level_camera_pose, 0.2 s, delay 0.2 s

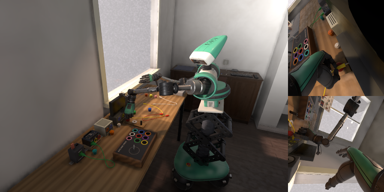R -31 467 1346, -97 14 -20, 14 -35 -93, 96, tips 15 -12 123, 21 106 124, 4 106 125, -13 107 122, -28 104 102. L -128 707 1124, 7 97 24, 32 -25 92, 0, tips 17 -38 106, 19 -53 108, 6 -45 64, -10 -43 56, -22 -42 52. Base. Camera 746, 0 41 91, 100 0 0
R492617587403514480514465407096t500500500i500500500m500500500r500500500l500500500 L468677531507597524532475592000t500500500i500500500m500500500r500500500l500500500 B500500500

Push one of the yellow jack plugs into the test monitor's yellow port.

L467677531507597524532475592000t500495498i501505497l501500500
